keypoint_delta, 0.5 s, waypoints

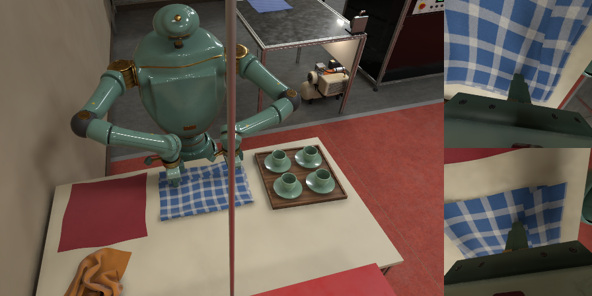R -207 956 797, 0 100 0, -23 0 97, 0. L 15 955 849, 1 100 1, -25 -1 97, 0. Base. Camera 1774, -2 69 72, 100 2 0

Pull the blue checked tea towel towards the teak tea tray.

R500505500 L500505500500500503502500495 B500500500
